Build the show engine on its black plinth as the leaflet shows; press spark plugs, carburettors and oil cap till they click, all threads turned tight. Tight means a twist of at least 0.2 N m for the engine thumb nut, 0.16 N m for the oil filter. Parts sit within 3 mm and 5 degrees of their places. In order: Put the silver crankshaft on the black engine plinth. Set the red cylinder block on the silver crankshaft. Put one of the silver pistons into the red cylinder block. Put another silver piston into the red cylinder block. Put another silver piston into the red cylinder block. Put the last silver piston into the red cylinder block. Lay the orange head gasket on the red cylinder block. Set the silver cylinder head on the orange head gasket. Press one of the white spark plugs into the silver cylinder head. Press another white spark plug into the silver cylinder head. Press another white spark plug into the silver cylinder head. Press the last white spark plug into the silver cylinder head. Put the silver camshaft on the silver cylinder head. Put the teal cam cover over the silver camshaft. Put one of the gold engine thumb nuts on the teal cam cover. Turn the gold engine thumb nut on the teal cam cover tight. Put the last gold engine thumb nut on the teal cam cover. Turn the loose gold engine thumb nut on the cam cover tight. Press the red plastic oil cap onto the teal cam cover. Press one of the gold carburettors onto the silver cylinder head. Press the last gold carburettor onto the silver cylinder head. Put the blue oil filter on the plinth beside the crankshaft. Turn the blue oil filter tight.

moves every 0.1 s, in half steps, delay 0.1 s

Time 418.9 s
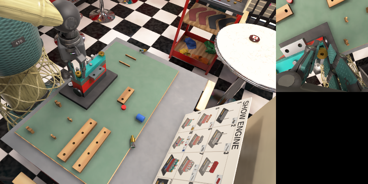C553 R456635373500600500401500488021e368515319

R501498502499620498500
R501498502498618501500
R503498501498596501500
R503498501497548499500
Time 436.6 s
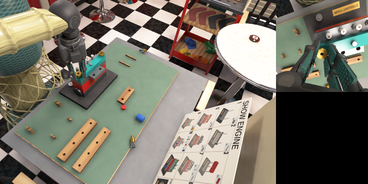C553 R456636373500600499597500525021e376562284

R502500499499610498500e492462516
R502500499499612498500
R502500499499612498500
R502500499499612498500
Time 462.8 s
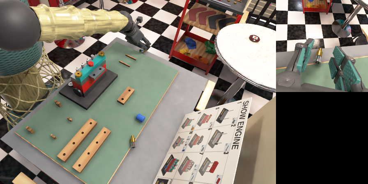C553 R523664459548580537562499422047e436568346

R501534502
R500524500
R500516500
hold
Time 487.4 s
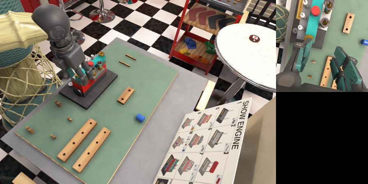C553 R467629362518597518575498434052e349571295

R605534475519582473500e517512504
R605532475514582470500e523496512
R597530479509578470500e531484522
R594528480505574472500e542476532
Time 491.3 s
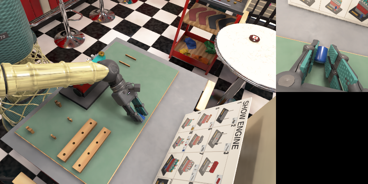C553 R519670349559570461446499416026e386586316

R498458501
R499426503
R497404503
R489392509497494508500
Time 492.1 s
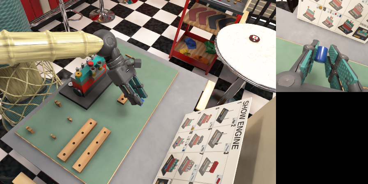C553 R511637354553577464459486410026e377562318

R408460554482452560500
R401468555480450565500
R400470555480450565500
R400472555480450565500
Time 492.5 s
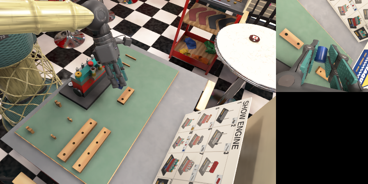C553 R491628365529590466503464407026e374551322

R399474553478450566500
R401472553478450566500e515468541
R400470555480450565500
R400472555478450566500
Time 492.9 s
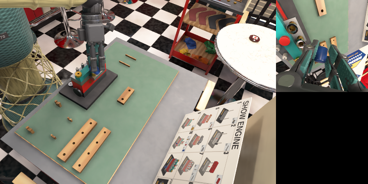C553 R469622376501590457554463424026e375543330

R401478553478450566500
R403502554480452565500e514436590
R414530549481458558500e508408627
R437566535485470541500e521440613
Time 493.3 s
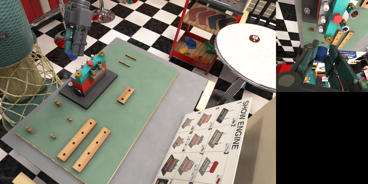C553 R448621387481578440588487455026e378529348

R465596519493482525500e540502559
R488614503498492512500
R497612497
R499596503
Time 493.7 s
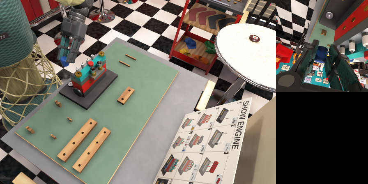C553 R441641391476570433594500466026e387534357

R499578503
R500562500
R499550498e525544483
R498536501e519540479
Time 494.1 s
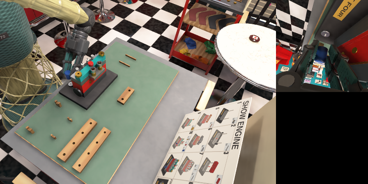C553 R441657391476570433594500466026e394543356

R498528501
R501516502
R501504502
hold
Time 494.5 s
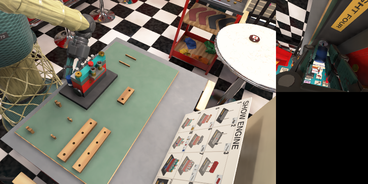C553 R441663391477571433594499466026e396547355

hold
R497502499498500501500
R497504499
R499508498498500501500
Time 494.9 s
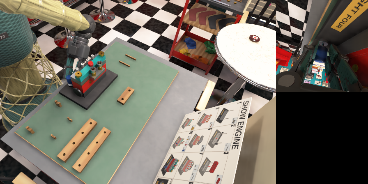C553 R441663391476570433594499466026e396547355

R499510498
R500510500
R500508500
R500504500
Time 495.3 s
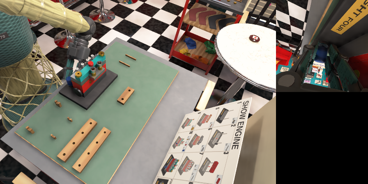C553 R441665391476570432594500466026e397548355

hold
hold
R500500500500500500510
R500500500500500500508
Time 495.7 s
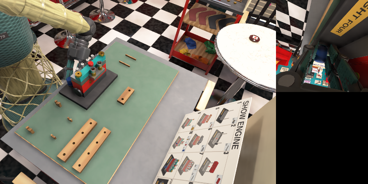C553 R441665391476570432594500466026e398548355

hold
hold
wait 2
R500482500
R500464500
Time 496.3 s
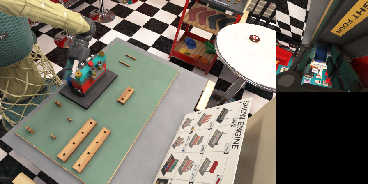C553 R441665391476570432594500466034e397547355

R498450501
R498444501
R500438500
R499440498503502497500
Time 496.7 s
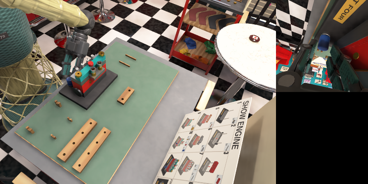C553 R441654391477570433594499467034e392540354

R495462493521510487500
R489486485541518474500e424494397
R485510476555524466500e399476399
R484522477562528463500e382450426
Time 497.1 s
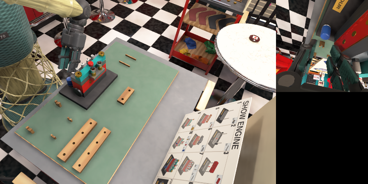C553 R440647389482585450591495458034e376536339

R487522484564528460500e376442442
R489520483564528460500e375456440
R489522479564526460500e379502410
R489524479556524463500
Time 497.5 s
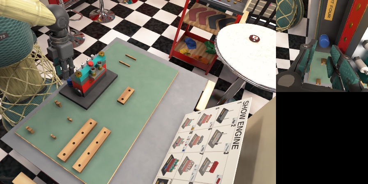C553 R437652384503600495578495438034e351528325

R492528486537516476500
R496528495519508490500
R501518502
hold
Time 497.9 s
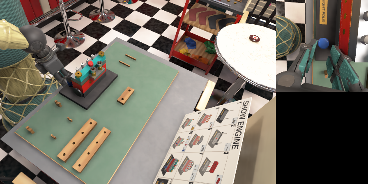C553 R435658382518597517571500430034e343536313

R497500499502500499500
hold
R501502502
R501508502
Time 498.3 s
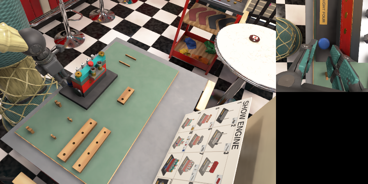C553 R435658382518597518571500429034e342536312

R501514502
R500518500
R500520500
R499518503499500498500
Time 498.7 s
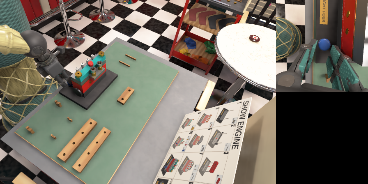C553 R435661382518597518571500429034e344538312

R501512502499500498466
R500506500
R500502500
hold
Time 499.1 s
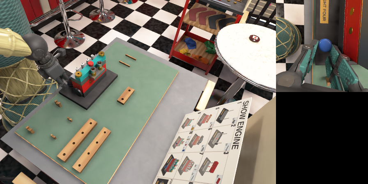C553 R435663382519596518571499429026e345538313

R498500501500506500500
R496502506500532500500
R491502510500562500500e523412595
R491500515501578502500e534390638
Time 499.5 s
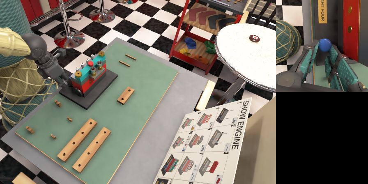C553 R435663383523596515558499419026e347528322

R494500516500580504500e540394663
R496500517502580504500e543410675
R499500518501582502500
R501500517501582502500
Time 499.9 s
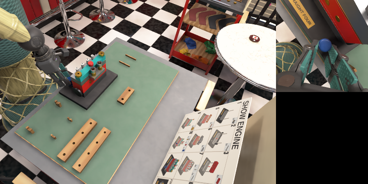C553 R434663386527596501502500400026e357507361

R503500518501588502500
R507500517500594500500
R509500516500596500500
R513500514502596499500e529510553
